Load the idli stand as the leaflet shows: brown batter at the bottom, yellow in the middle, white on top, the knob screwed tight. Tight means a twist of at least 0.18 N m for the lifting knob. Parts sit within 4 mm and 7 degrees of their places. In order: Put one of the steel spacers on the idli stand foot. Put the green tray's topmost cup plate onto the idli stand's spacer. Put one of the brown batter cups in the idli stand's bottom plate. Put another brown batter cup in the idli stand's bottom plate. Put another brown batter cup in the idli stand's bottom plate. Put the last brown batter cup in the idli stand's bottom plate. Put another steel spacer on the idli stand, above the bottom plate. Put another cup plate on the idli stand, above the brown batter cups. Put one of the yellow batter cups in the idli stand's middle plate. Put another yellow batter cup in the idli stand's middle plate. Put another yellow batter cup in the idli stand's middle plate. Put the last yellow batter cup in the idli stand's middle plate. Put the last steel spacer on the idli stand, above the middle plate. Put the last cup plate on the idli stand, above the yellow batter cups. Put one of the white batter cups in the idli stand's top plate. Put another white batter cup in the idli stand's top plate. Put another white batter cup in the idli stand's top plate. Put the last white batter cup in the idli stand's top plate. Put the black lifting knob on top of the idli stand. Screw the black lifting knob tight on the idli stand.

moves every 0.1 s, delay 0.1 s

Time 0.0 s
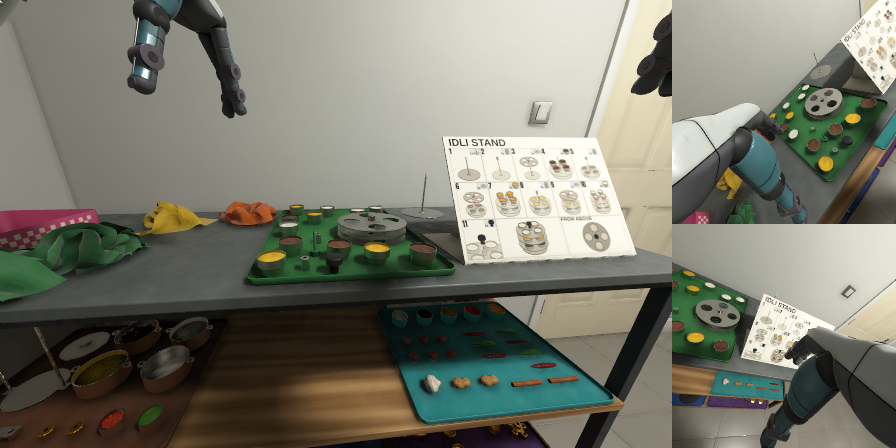C517 R584475301500600499529501596119t521486652i530630654m506630655e647496228 L453476334500600500472500404119t521514652i530370654m506370654e364501300 E516517

hold
R500499500 L500499500
R500496499e500496499 L500496499e500496499
R500492499e499492498 L500492499e500492498
R500488498e499488497 L500488498e499488497
R500485499e499486498 L499485499e500486498
R499482499e498483498 L500481499e500483497
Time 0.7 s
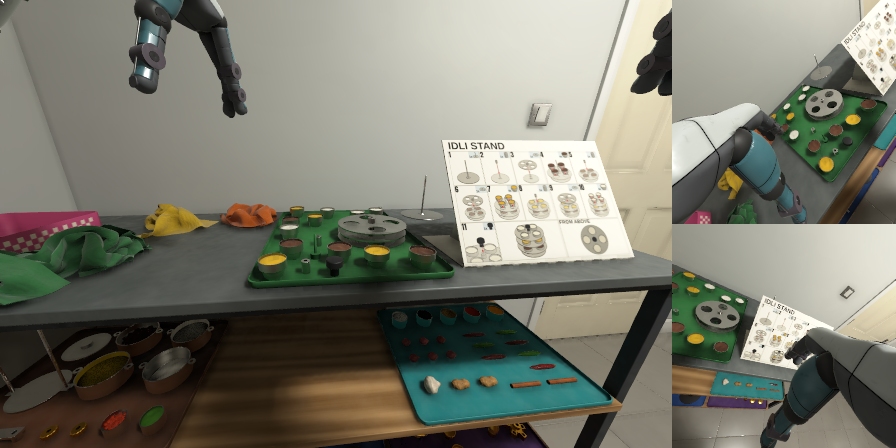C517 R584475301500600499529501596119t521486652i530630654m506630655e647496228 L453476334500600500472500404119t521514652i530370654m506370654e364501300 E516517

R499479499e497481498 L500479499e501481498
R500476499e497479499 L500476499e502479498
R500471499501500500500e496476499 L500472500501500500500e503476498
R499474499e496478499 L500474499e503478498
R499479500e497481499 L499479499e502482499
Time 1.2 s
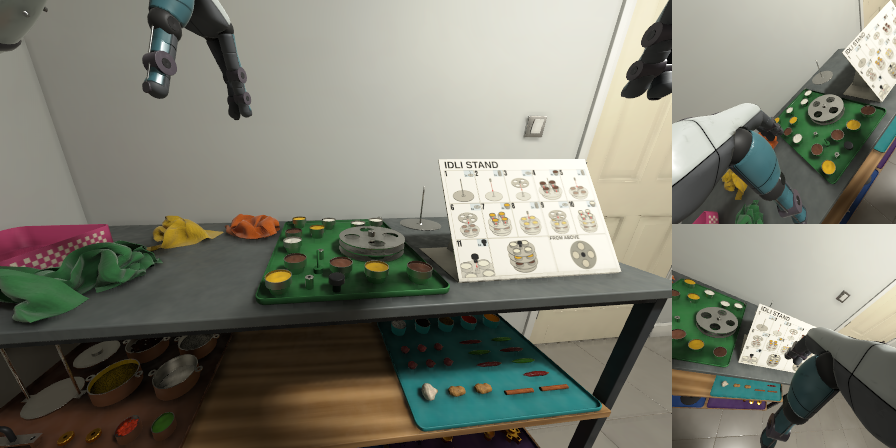C517 R585476305500600500529500596119t521486652i530630654m506630655e647497231 L454476337500600500472500404119t521514652i530370654m506370654e366502303 E516517

R500480501e498481499 L500480500e501481498
R500477501e497478498 L500478501e501478497
R500478499e497479498 L500478500e501479497
R500480499e498481497 L500480499e501481498
R500481500e499481497 L500481500e500481498
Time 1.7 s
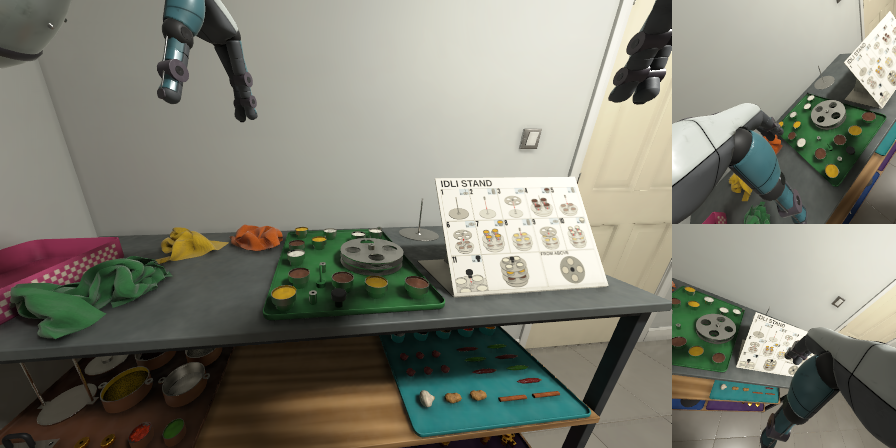C517 R586476308500600500529500596119t521486652i530630654m506630655e646499234 L455477341500600500472500404119t521514652i530370654m506370654e368504306 E516517

R500478501e498478497 L500478501e501478497
R500478500e498478497 L500478500e501478497
R500477500e497478498 L500477500e502478498
R500478500e498479498 L500478500e501479498
R500477501e497478498 L500477501e501478498
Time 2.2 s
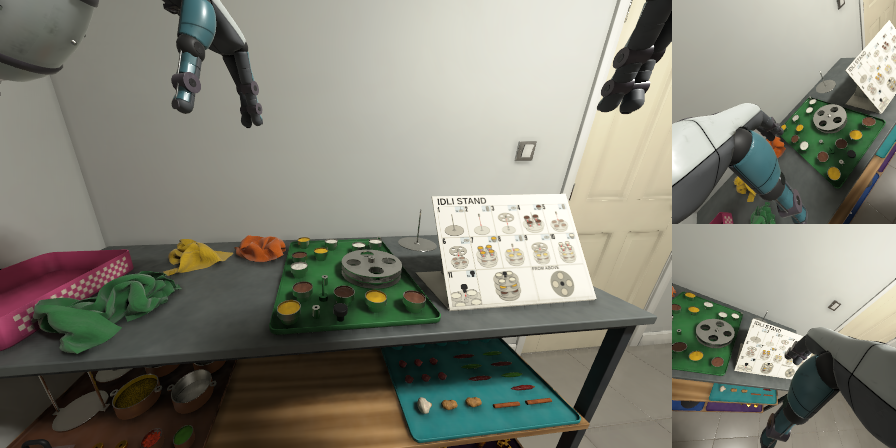C517 R587478312500600500529500596119t521486652i530630654m506630655e646500237 L456479344500600500472500404119t521514652i530370654m506370654e370505308 E516517

R500478501e498478498 L500478500e501478497
R500478500e498479498 L500479500e500479497
R500478500e498479499 L500477500e501478498
R500478500e498478498 L500477500e501478498
R500476500e498477498 L500476500e501477498
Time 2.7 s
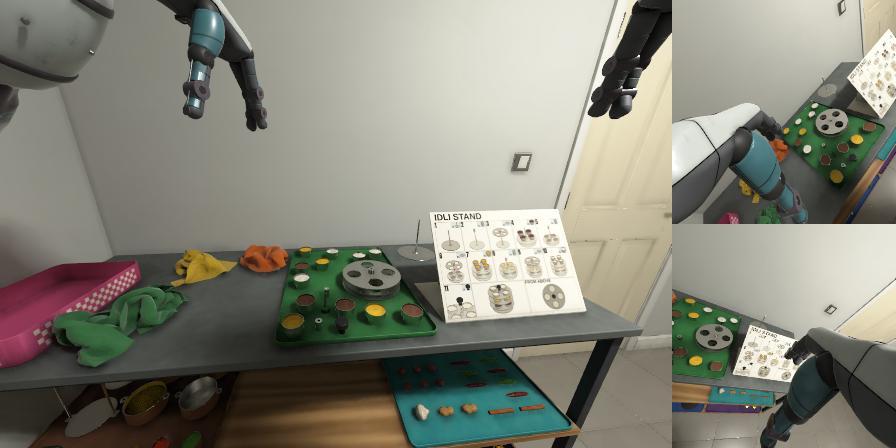C517 R588479316500600500529500596119t521486652i530630654m506630655e646503240 L457480348500600500472500404119t521514652i530370654m506370654e372508311 E516517

R500476500e497477498 L500476501e501477497
R500477500e497479499 L500478501e502479498
R501481500e498482499 L500481500e501482499
R501480501e498481499 L501480500e501480499
R500479501e498479499 L501478500e501479498
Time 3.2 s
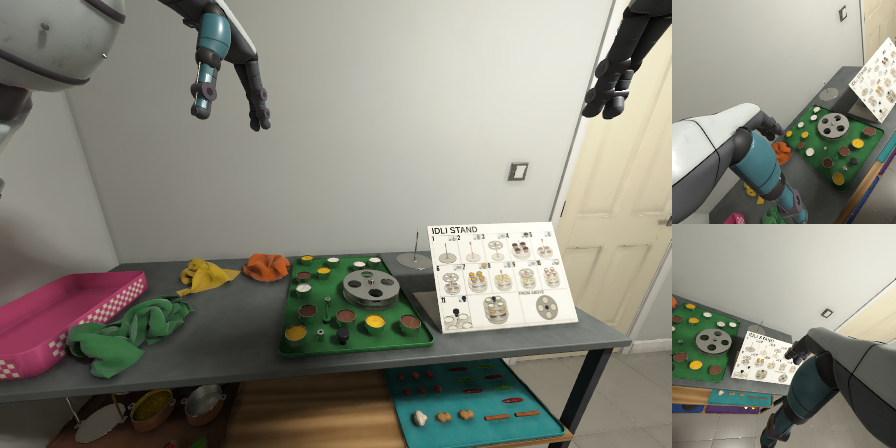C517 R589479318500600500529500596119t521486652i530630654m506630655e645503242 L458480351500600500472500404119t521514652i530370654m506370654e373508312 E516517

R500478500e498479499 L500478500e501479498
R500477499e498478499 L499478500e501479498
R500476500e498477499 L499477500e501478498
R499476500e498476498 L500475500e501477498
R499477500e498477498 L500476500e501477498
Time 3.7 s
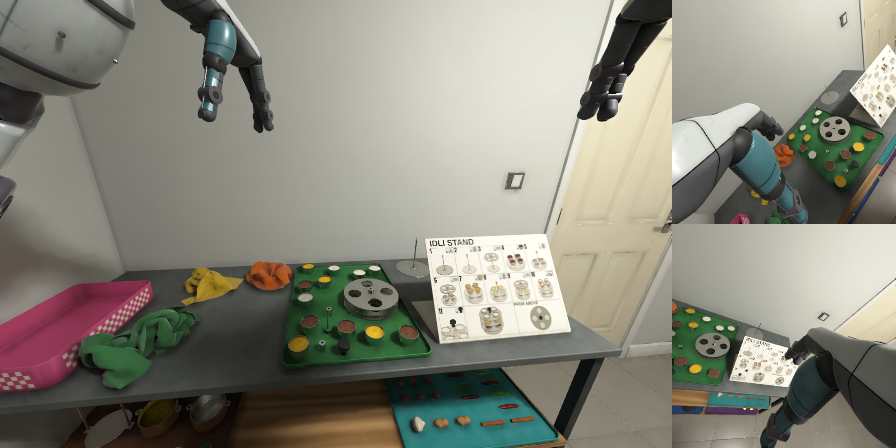C517 R590480321500600500529500596119t521486652i530630654m506630655e645504244 L459480354500600501472500404119t521514652i530370654m506370654e374509314 E516517

R500477500e498477498 L500477500e501478498
R500476500e498477498 L500476499e501477498
R500475499e498476497 L500475499e501476497
R500476499e498476497 L500475499e501477498
R500476500e498476496 L500476500e502478498
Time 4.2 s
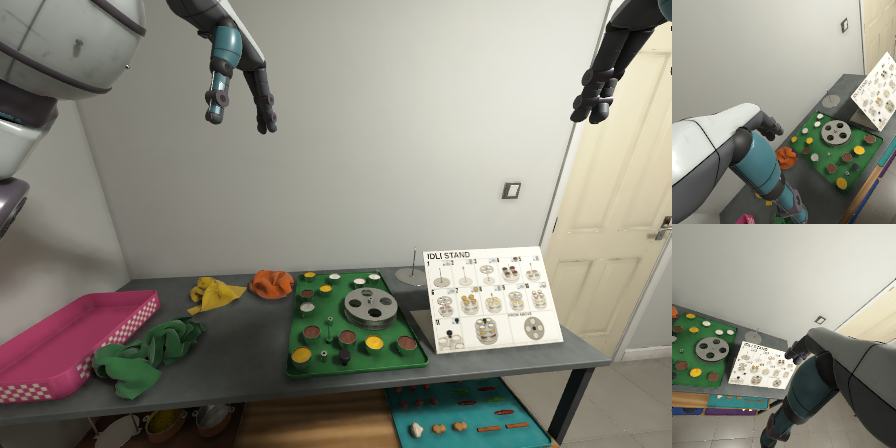C517 R590480324500600500529500596119t521486652i530630654m506630655e645505246 L460481357500600500472500404119t521514652i530370654m506370654e376510316 E516517

R500477500e498476496 L500478500e501479498
R500476500e498476496 L500477500e501478497
R500477500e498476494 L500477500e501478497
R500478500e498477494 L500478501e502479497
R501483501e499480494 L500483501e501483497
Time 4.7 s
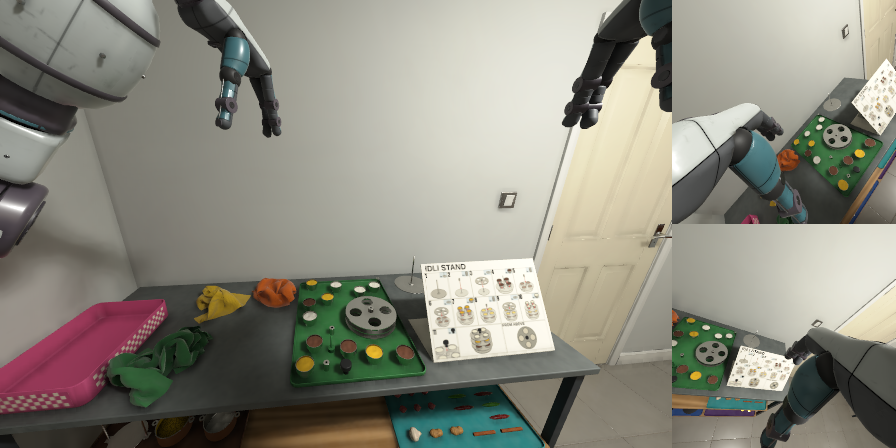C517 R592482329500600500529500596119t521486652i530630654m506630655e645506248 L461482361500600501472500404119t521514652i530370654m506370654e378512320 E516517

R500485501e499481492 L501485501e498482495
R500490502e500486493 L501491501e498487495
R501496502e500494497 L500496502
R501498502500500500500 L500498502500500500500
R501501502 L500500503
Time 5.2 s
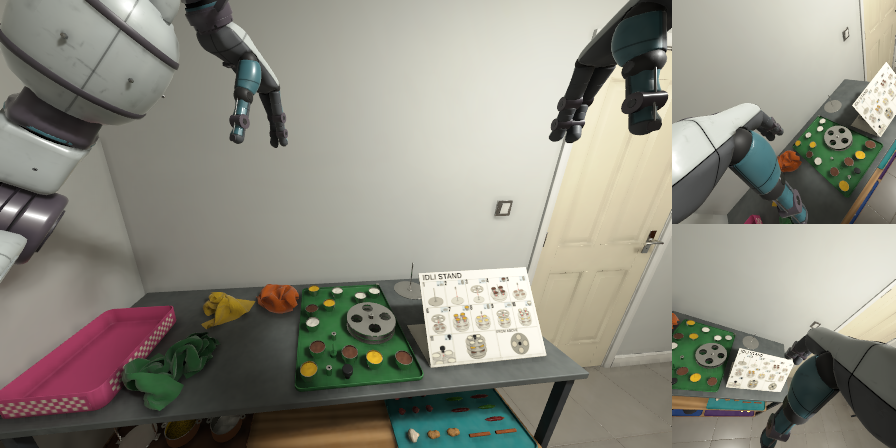C517 R594487335500600500529500596119t521486652i530630654m506630655e646509251 L463487367500600500472500404119t521514652i530370654m506370654e380516323 E516517

hold
R500498500500500500500 L500498499500500500500
L500498498
R499498498
hold
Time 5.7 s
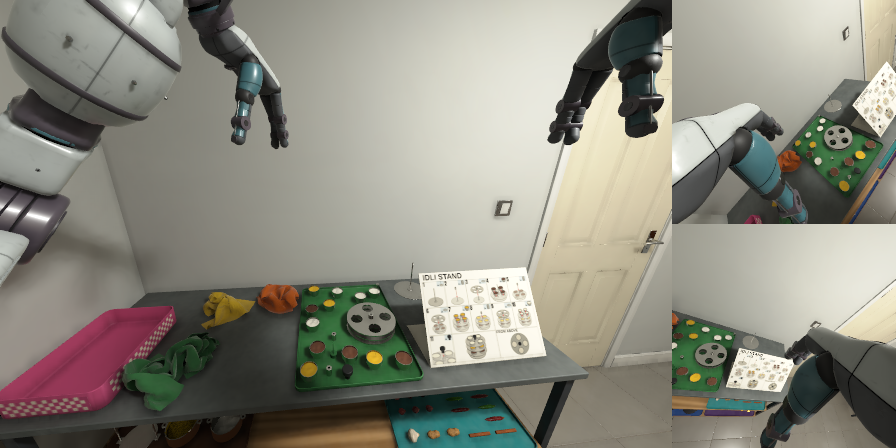C517 R594487335500600499529501596119t521486652i530630654m506630655e646509251 L463488368499600500472500404119t521514652i530370654m506370654e380516323 E516517

B502498500
B506495500
B511490500
B515486500
B519482499
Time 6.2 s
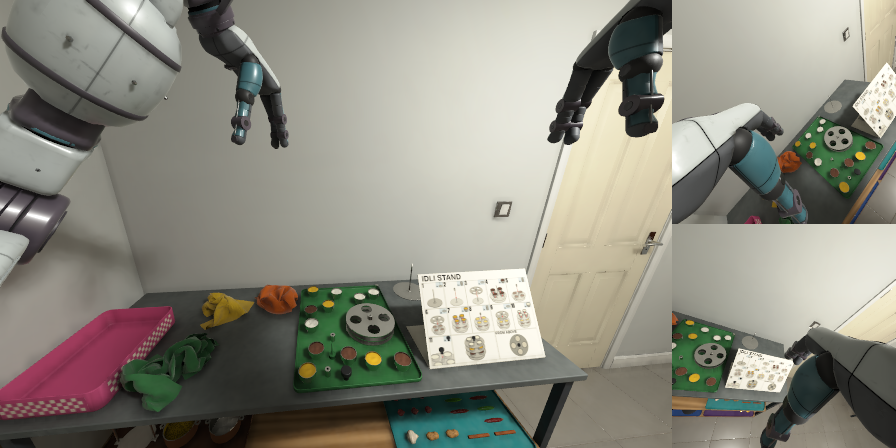C517 R594487335500600500529500596119t521486652i530630654m506630655e647509252 L463488368500600500472500404119t521514652i530370654m506370654e381516324 E516517

B523479499
B526476499
B529473500
B533470499
B536467499
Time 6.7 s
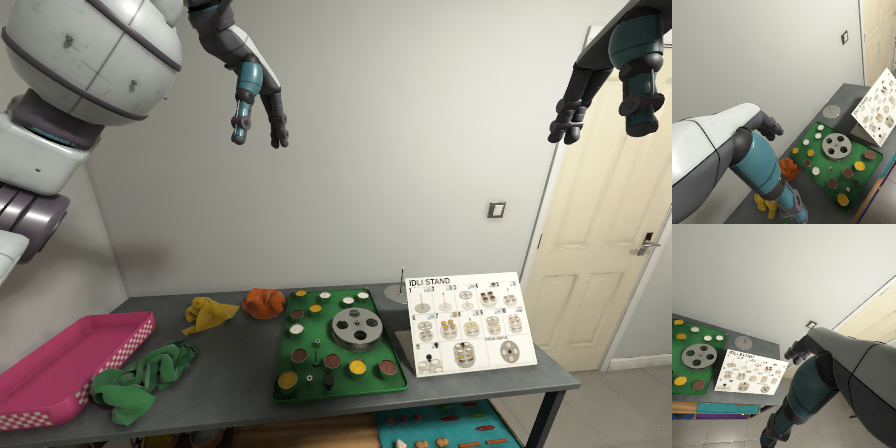C517 R594487335500600499529501596119t521486652i530630654m506630655e646509252 L463488368500600500472500404119t521514652i530370654m506370654e380516324 E516517

B538464499
B540462499
B543460499
B544459499
B545459499
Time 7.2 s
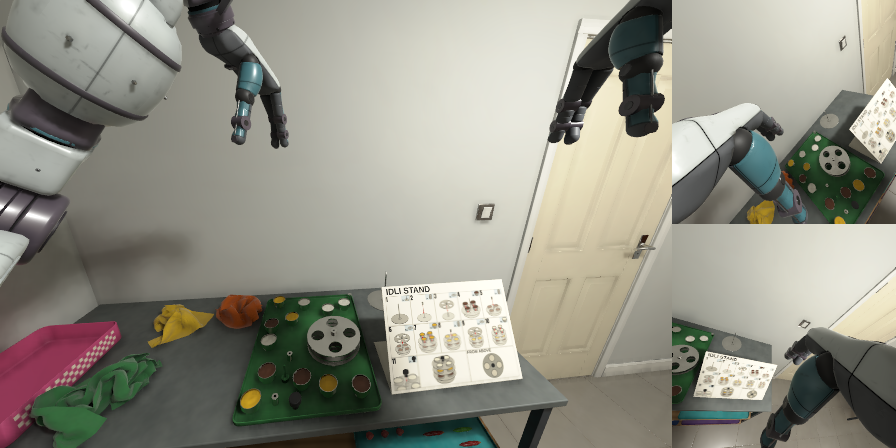C517 R594487335500600499529501596119t521486652i530630654m506630655e646509251 L463488368500600500472500404119t521514652i530370654m506370654e380516323 E516517

B545458499
B546458499
B545458499
B545458498
B544459498
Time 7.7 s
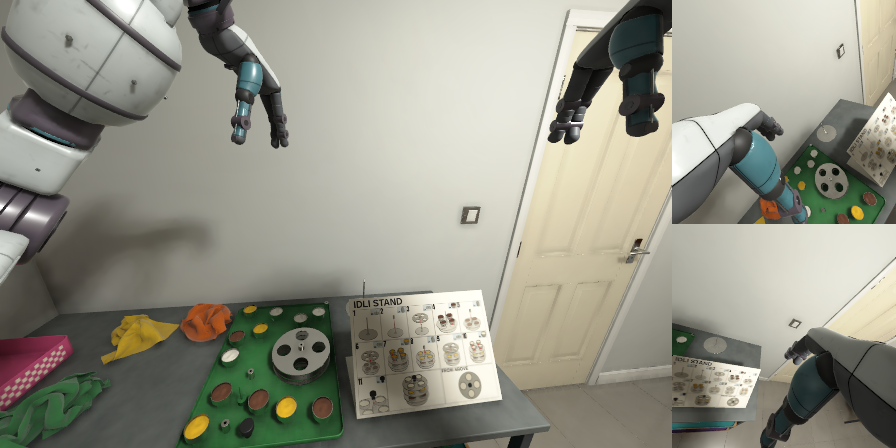C517 R594487335500600499529501596119t521486652i530630654m506630655e649509253 L463488368500600500472500404119t521514652i530370654m506370654e383516325 E516517

B543461499
B541463499
B538464499
B536466499
B533469500
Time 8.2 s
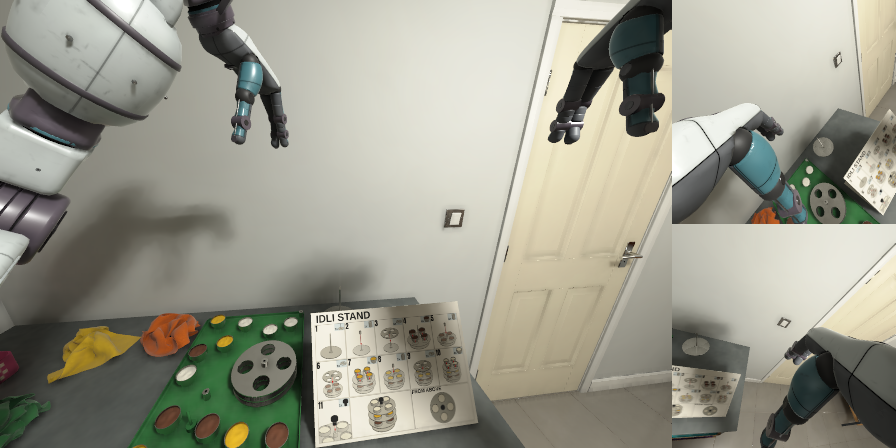C517 R594487335500600499529501596119t521486652i530630654m506630655e646509251 L463488368499600500472500404119t521514652i530370654m506370654e380516323 E516517

B530472499
B526476499
B523479499
B519482500
B515486500
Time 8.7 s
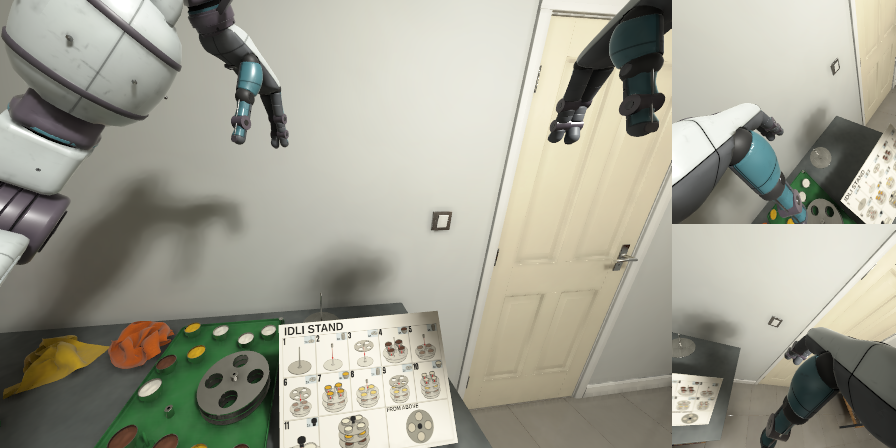C517 R594487335499600499529501596119t521486652i530630654m506630655e645509251 L463488368499600500472500404119t521514652i530370654m506370654e379516323 E516517

B511490500
B507494500
hold
hold
hold
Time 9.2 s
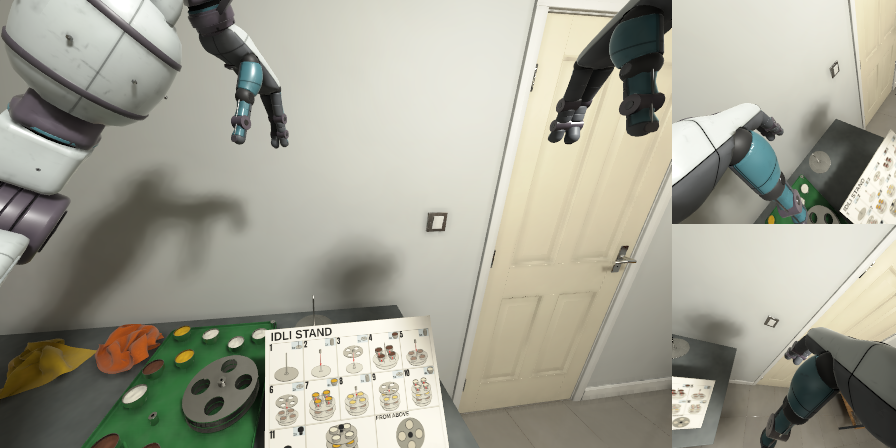C517 R594487335499600499529501596119t521486652i530630654m506630655e646509251 L463488368499600500472500404119t521514652i530370654m506370654e379516323 E516517

hold
hold
hold
E504504
E523524
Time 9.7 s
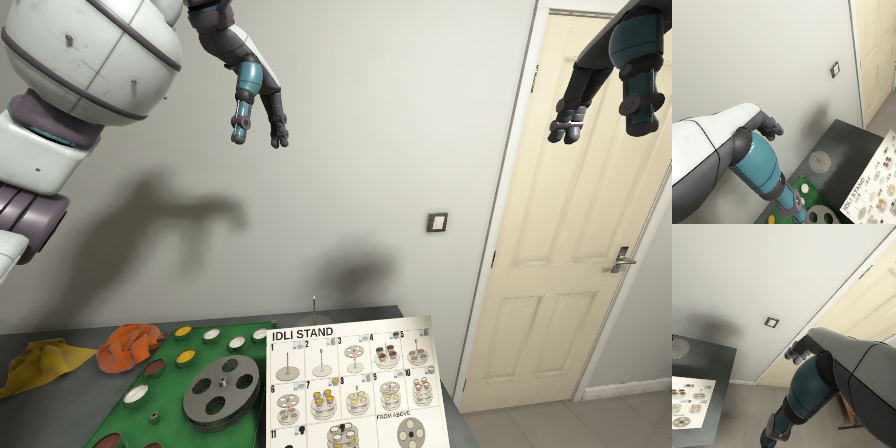C517 R594487335500600499529501596119t521486652i530630654m506630655e646509251 L463488368499600500472500404119t521514652i530370654m506370654e380516323 E516517

E553553
E582582
E595595
E585585
E556557
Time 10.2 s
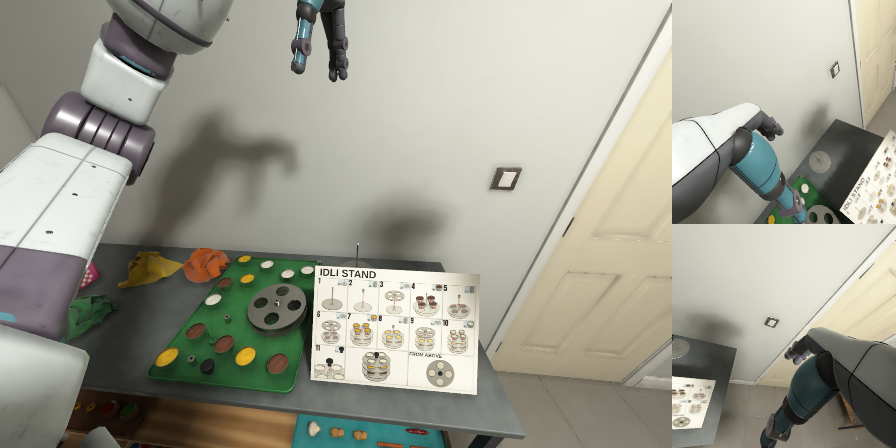C532 R619480309500600500552501585119t521486652i530630654m506630655e648503215 L501481374500600500449500414119t521514652i530370654m506370654e409509353 E531532

hold
hold
hold
hold
hold
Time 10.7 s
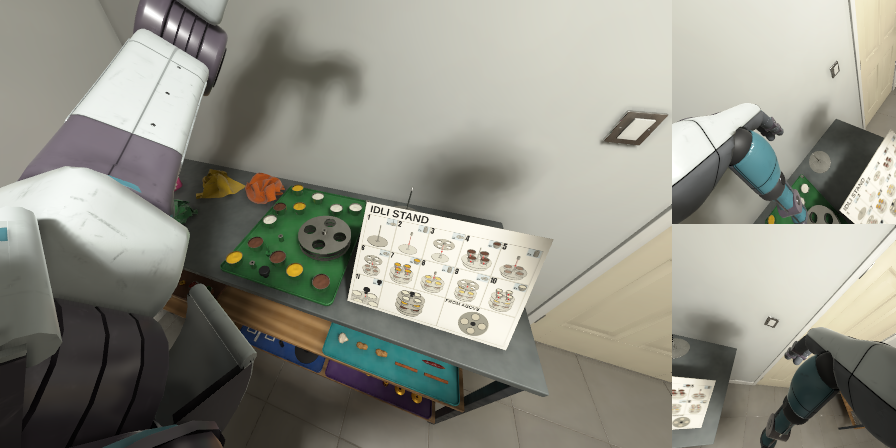C543 R633476288500600500568501574119t521486652i530630654m506630655e643498189 L529477374500600500433500426119t521514652i530370654m506370654e435505370 E542543

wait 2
Li498500500m500510500
Li496500500m500537493
Li493500499m501564468
Li494500499m502561450
Lm503536449
hold
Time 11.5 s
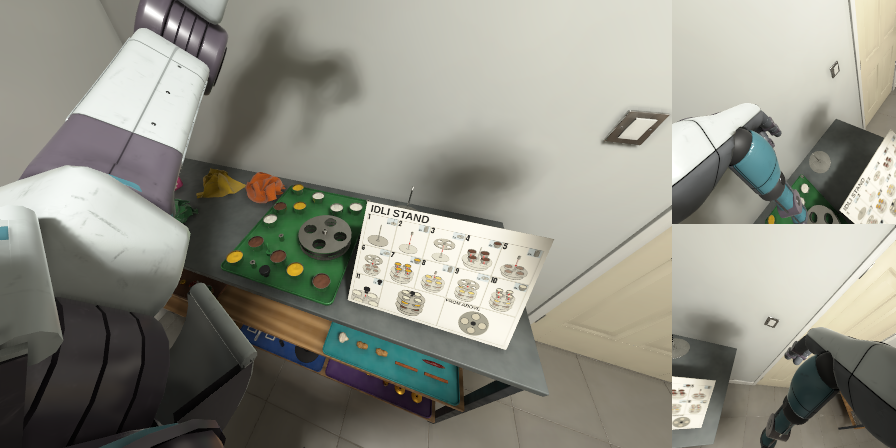C543 R633476287500600500568501573119t521486652i530630654m506630655e643498189 L529477374500600500433500426091t521514652i523371653m507434625e435505370 E542543

Lm501502488
Lm500500496
Lm500500498
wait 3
R499501501500500501500
R498503503500500502500
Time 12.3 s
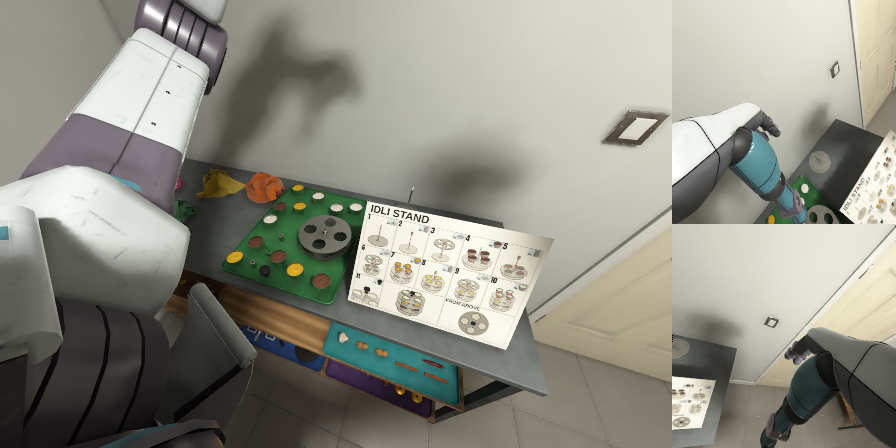C543 R633476287500600500568501573119t521486652i530630654m506630655e643498189 L529477374500600500433500426085t521514652i522371653m509446593e435505370 E542543

R496506507501500504500
R495509510501499506500e501504503
R493511512502499509500e502506502
R491513514502499511500e502506502
R488515517502500513500e502507503
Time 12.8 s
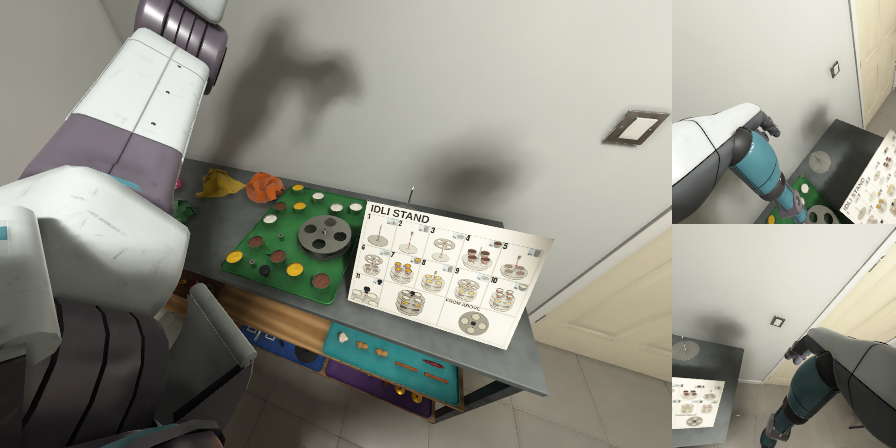C543 R631478290493600500567504574119t521486652i530630654m506630655e644500190 L529477374499600500433500426085t521514652i522371653m509446593e435505370 E542543

R486519519502500515500e503511504
R484519521502501518500e503512507
R481519522502501521500e503512506
R479519523502502523500e503513507
R477520523501502526500e504518506
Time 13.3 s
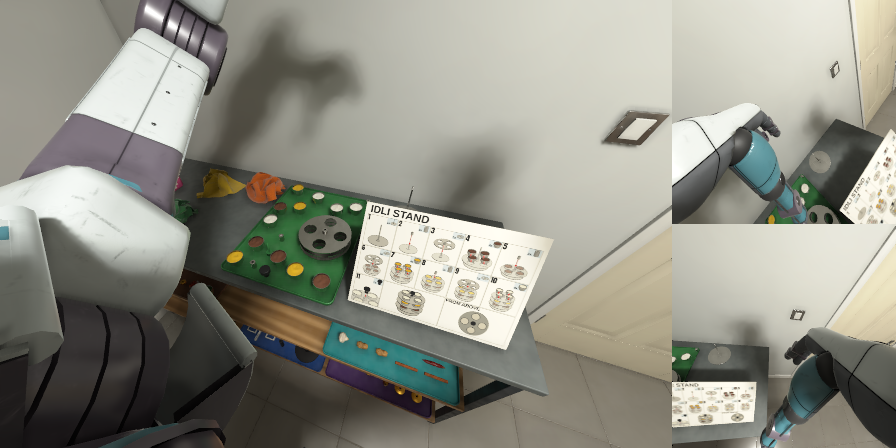C543 R622488301465593504564521574119t521486652i530630654m506630655e645505193 L529477374500600500433500426085t521514652i522371653m509446593e435505370 E542543

R476518524500504528500e504519507
R476517524499505531500e504521507
R476515525497506534500e503520508
R476511525496507536500e503521507
R478509526494509538500e503524507
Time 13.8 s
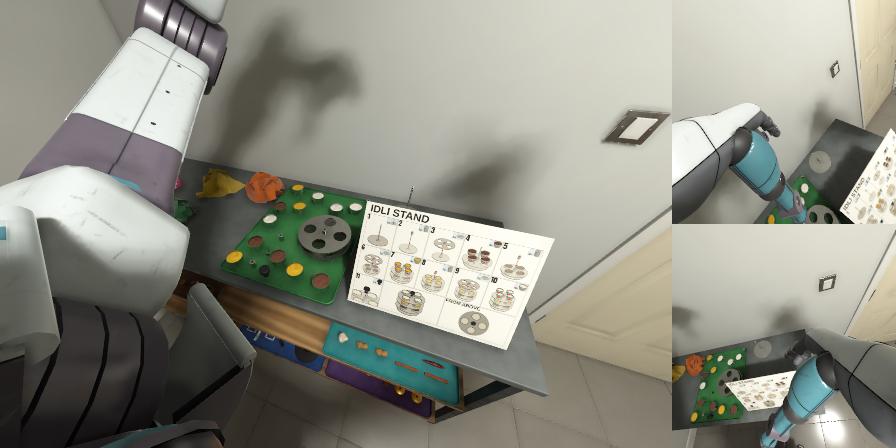C543 R608495313425566508551550570119t521486652i530630654m506630654e646513197 L529476374500600500433500426085t521514652i522371653m509446593e435505370 E542543

R482509526491510540500e503527508
R487503527489511543500e502526507
R493503528486511544500e502528507
R499503529484512546500e502531507
R506502532481512547500e501531506
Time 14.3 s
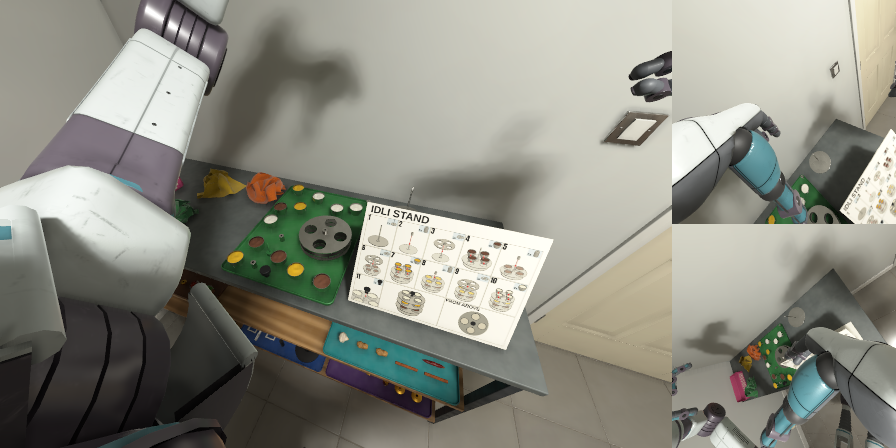C543 R598496327402506518514584552119t521486652i530630654m506630654e648526202 L530477374499600500433500426085t521514652i522371653m509446593e435505370 E542543

R514504533479512549500e500530505
R523509535476511550500e499532505
R532514536474510551500e499533504
R537521537473509552500e498534504
R541530538472508553500e497535504
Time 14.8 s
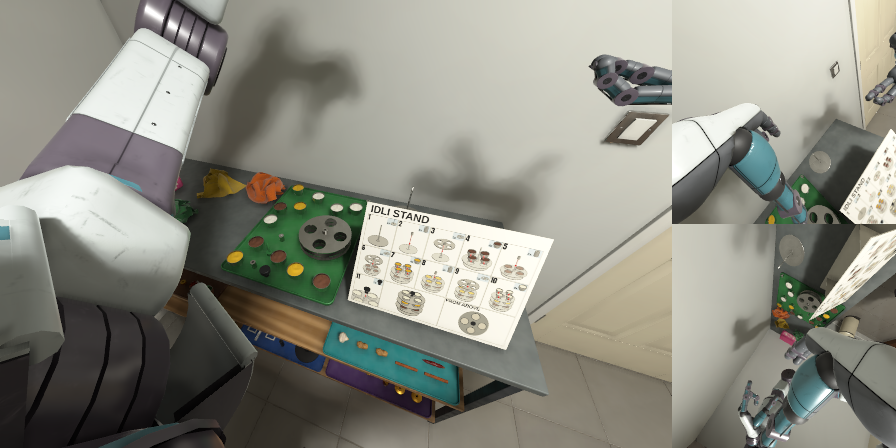C543 R606495343426448543455586525119t521486652i530630654m506630654e648540205 L530477374500600500433500426085t521514652i522371653m509446593e435505370 E542543

R540534539472507553500e496532505
R536540540472505552500e495530507
R527544541473504550500e494527510
R514544543474503547500e493523514
R498545545475502544500e492519519
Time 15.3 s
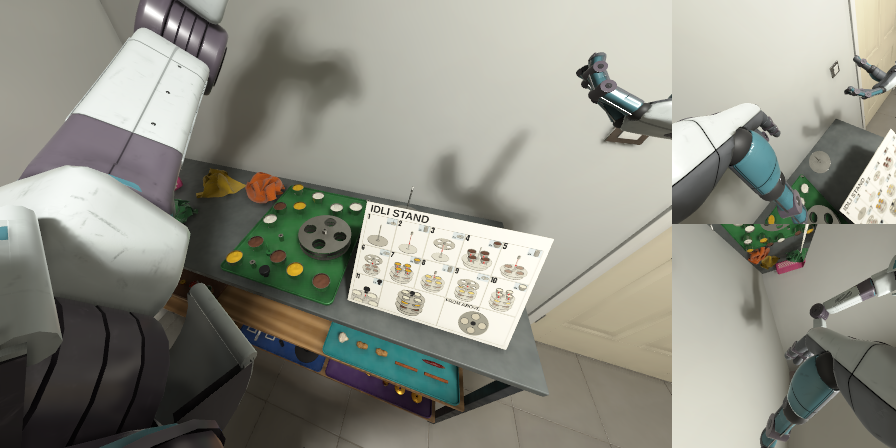C543 R628513366494441581401516505119t521486652i530630654m506630654e645555209 L529477374499600500433500426085t521514652i522371653m509446593e435505370 E542543

R481544546475501541500e491515523
R465543547475499536500e490510527
R452542544474499532500e490506530
R445544539472499528500e490503530
R445543532471499524500e490499527
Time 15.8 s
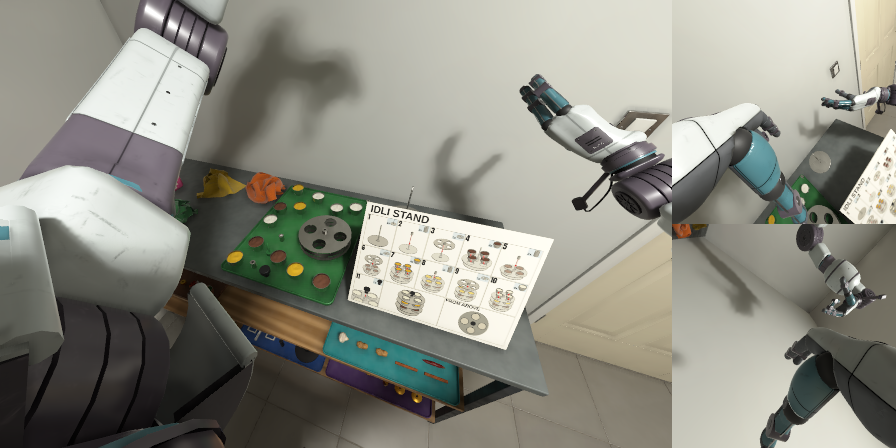C543 R620537389521487597412454513119t521486652i530630654m506630654e641561221 L530477374499600500433500426085t521514652i522371653m509446593e435505370 E542543

R454541523471499521500e491496524
R466540515472501518500e493494519
R480538507472503516500e496494513
R493534502474504514500e498493509
R504531497475504513500e499493505
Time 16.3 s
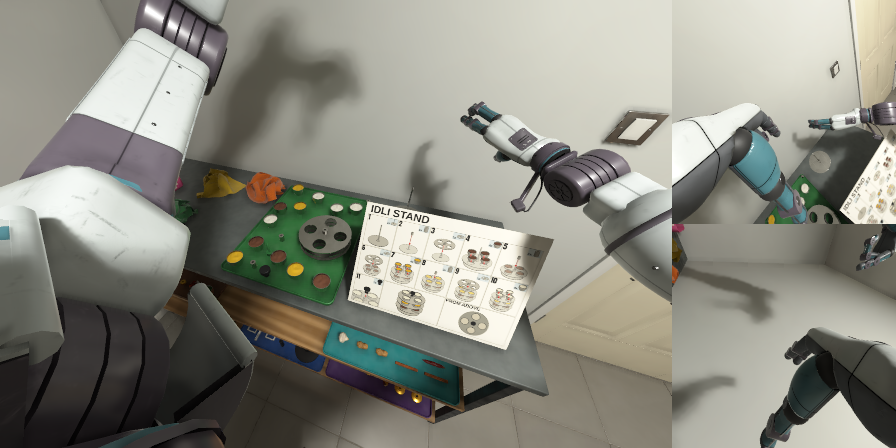C543 R600560400518541590433438541119t521486652i530630654m506630654e637561232 L530477374500600500433500426085t521514652i522371653m509446593e435505370 E542543

R512527493476506512500e500493503
R516522490477506511500e501493501
R519522487479507511500e502495499
R519518485481507510500e502496498
R518514484482506510500e502496498
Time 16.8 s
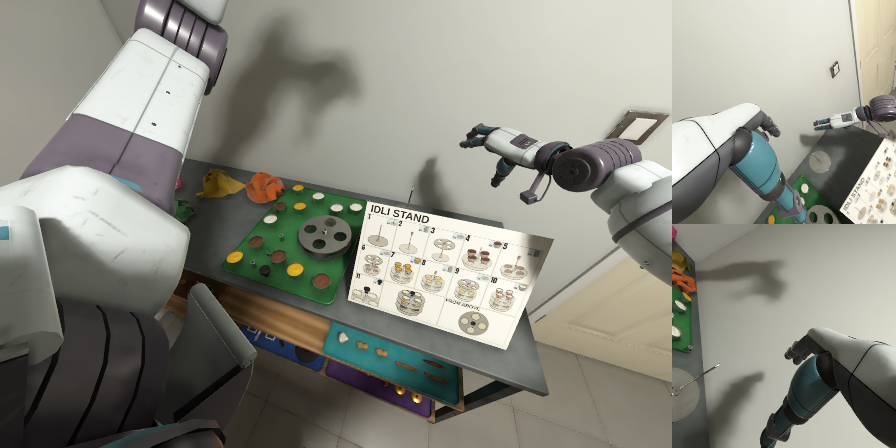C543 R605575395512575564452448570119t521486652i530630654m506630654e637558233 L529477374499600500433500426085t521514652i522371653m509446593e435505370 E542543

R516513483483505509500e501497499
R514512483484505508500e501497499
R511509484485504508500e501497499
R509507484487504507500e501497499
R508506485489503506500e501498499
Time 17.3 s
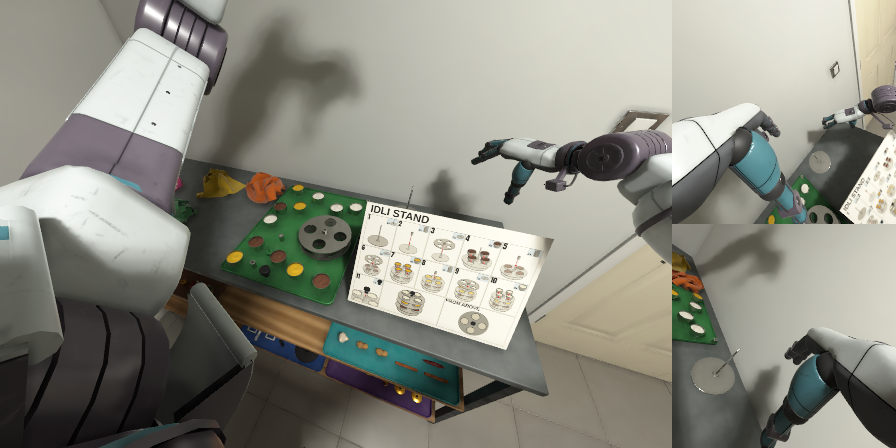C543 R612582386504592540466464587119t521486652i530630654m506630654e637557232 L529477374500600500433500426085t521514652i522371653m509446593e435505370 E542543

R506504487490503505500e501497499
R505505488491502505500e501498500
R503503490493501504500e500498500
R503501492494501503500e500498500
R501501494496501502500
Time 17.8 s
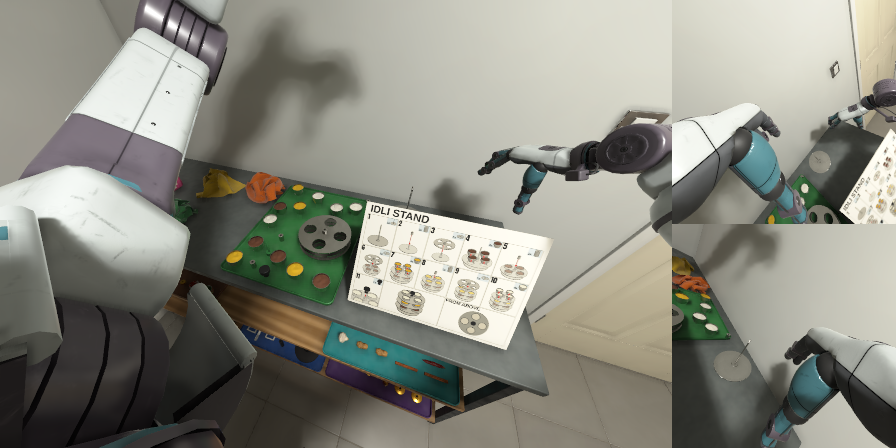C543 R615585379496597525472475593119t521486652i530630654m506630654e638556231 L529477374499600500433500426085t521514652i522371653m509446593e435505370 E542543

R501502496497501501500
hold
hold
hold
hold
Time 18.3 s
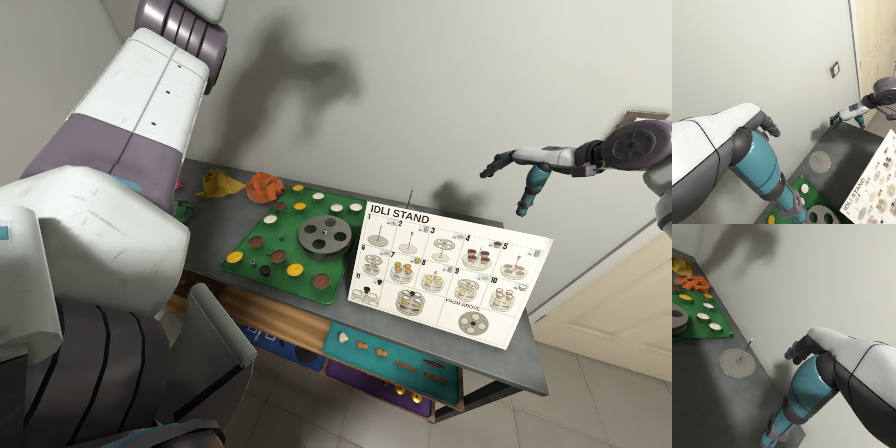C543 R615585377495598520474479594119t521486652i530630654m506630654e638556231 L529477374500600500433500426085t521514652i522371653m509446593e435505370 E542543

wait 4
R502505507 L495508501t500497501i499510502e486502499
R505510514 L489518503499501499500t500494501i499514502e472505496
R507515521 L482527506t500491501i500515501e457508493
R507517526 L478533508498502498500t500490500i500512500e453515493
R509521531500500500500 L475539508497503498500t500490500i500511500e452522493
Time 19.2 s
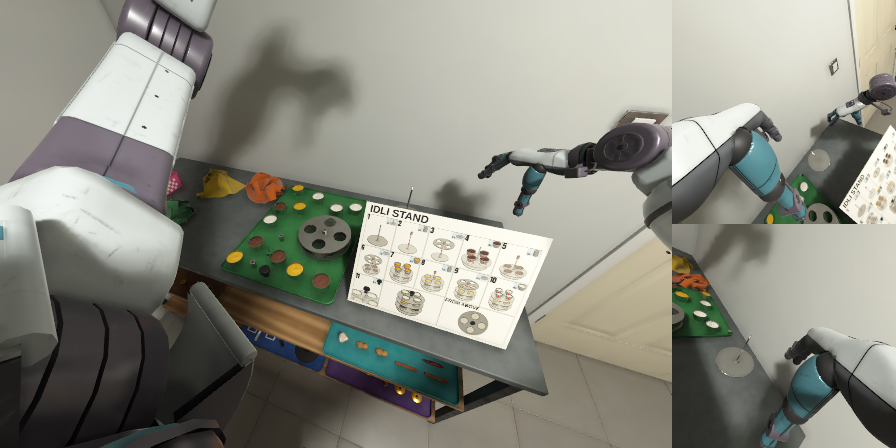C543 R617588381494598520474479594119t521486652i530630654m506630654e636557236 L526483375500600500432500426072t522508653i521384655m509446593e426507369 E542543

R511523534 L473545509497503498500t500489500i500510500
R512524534 L472549510497503498500t500489500i500511500
R511521532 L471549510497504497500t500489500i500511500
R509518527 L470549509496504497500t499489500i500511500
R507515522 L469549508496504497500t500489500i501511500
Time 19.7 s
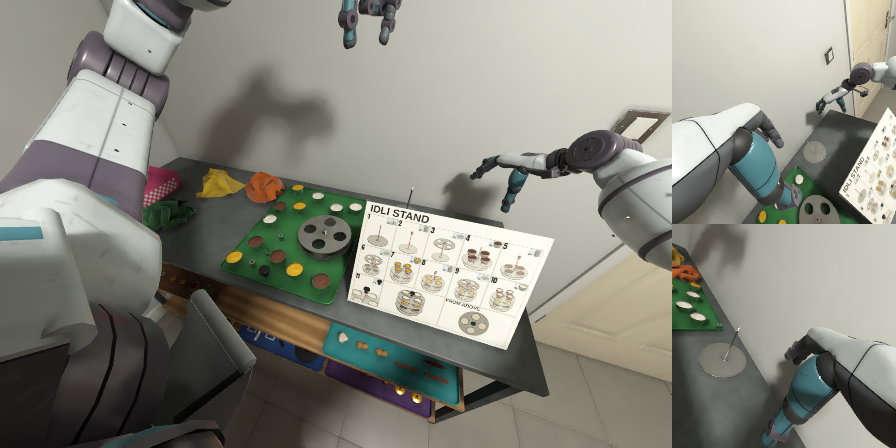C543 R622599397494598520474479594119t521486652i530630654m506630654e626561251 L513504379503600496428499430047t522491653i521402654m509446593e401520363 E542543

R506511517 L470549508496504497500t500489500i501510500
R504508512 L470549509496504497500t500490500i500504500
R503505507 L471549509496504497500t500490500i500503500
L471549509497504497500t500501500i500501500
L470549509497504497500t501495499i501510499m500500498
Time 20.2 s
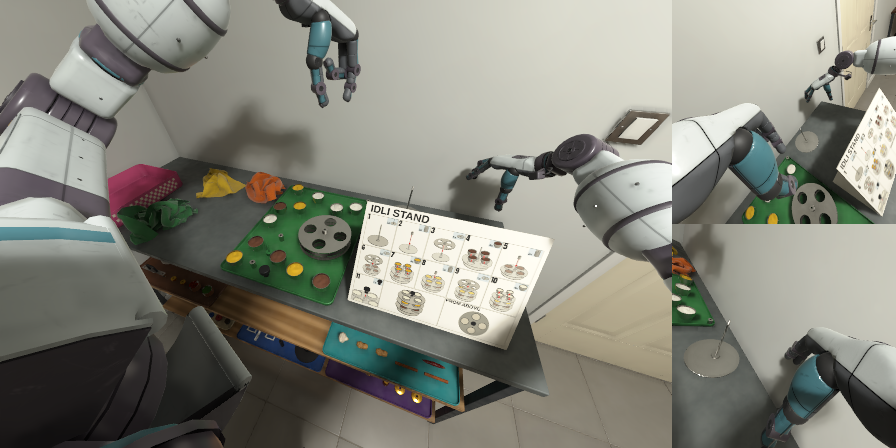C543 R625605405494598520474479594119t521486652i530630654m506630654e619562260 L498529383507599489424498436025t521475653i522413654m509446593e377531349 E542543

L470550510496504497500t500499500i500500501m500500501
L470549510496504497500t500496500i500499500m500500501
L470550510496504497500t500496500m500500501e472500468
L470549510497504497500t500491499i501509498m500500498e477500471
L471549510497503497500t499500500i500499500m500500499e480501474
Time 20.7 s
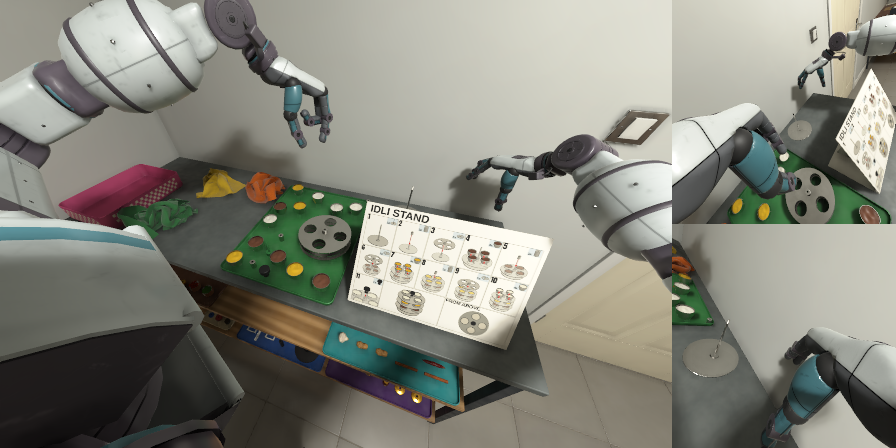C543 R625605405495598520474479594119t521486652i530630654m506630654e619562260 L484554387510598483419498442020t522471653i523415655m509446593e359532332 E542543

L471550509497503498500t500499500i500501500
L471549509497504498500t500502501i499495501m500500501
L470550509497504498500
L470550510497504497500
L470550510497504497500
